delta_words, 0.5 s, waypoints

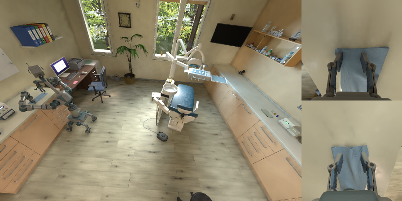R -2070 1466 1716, -2 100 1, 100 2 -9, 46. L -2072 1504 1437, 0 100 0, -99 0 13, 46. Base. Camera 2419, 4 68 74, 100 -6 0

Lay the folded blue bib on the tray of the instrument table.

R right 24 down 25 near 12 ccw 1 tipleft 1 close 30 L down 2 tipaway 0 close 1 B500500500
